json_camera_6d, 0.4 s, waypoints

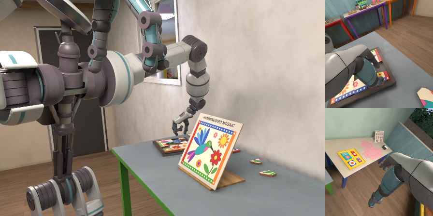R -61 -72 410, 7 98 16, 75 6 -66, 119, tips 21 -14 152, 30 130 154, 6 130 155. L 125 168 1841, 7 89 45, 97 -17 18, 21, tips 21 -29 153, 22 -87 155, 8 -54 93. Base. Camera 538, -6 -99 -16
{"right": {"position": [-0.061, -0.072, 0.410], "rotation": [0.661, -0.164, 0.732, 0.747, 0.057, -0.662], "gripper": 0.119, "thumb": [0.021, -0.014, 0.152], "index": [0.030, 0.130, 0.154], "middle": [0.006, 0.130, 0.155]}, "left": {"position": [0.125, 0.168, 1.841], "rotation": [-0.240, -0.418, 0.876, 0.968, -0.169, 0.185], "gripper": 0.021, "thumb": [0.021, -0.029, 0.153], "index": [0.022, -0.087, 0.155], "middle": [0.008, -0.054, 0.093]}, "base": [0.000, 0.000, 0.000]}

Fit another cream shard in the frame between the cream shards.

{"right": {"position": [-0.061, -0.071, 0.410], "rotation": [0.661, -0.165, 0.732, 0.748, 0.057, -0.662], "gripper": 0.119, "thumb": [0.021, -0.014, 0.152], "index": [0.030, 0.130, 0.154], "middle": [0.006, 0.130, 0.155]}, "left": {"position": [0.118, 0.164, 1.753], "rotation": [-0.339, -0.386, 0.858, 0.940, -0.177, 0.292], "gripper": 0.022, "thumb": [0.021, -0.029, 0.153], "index": [0.023, -0.088, 0.155], "middle": [0.008, -0.055, 0.093]}, "base": [0.000, 0.000, 0.000]}
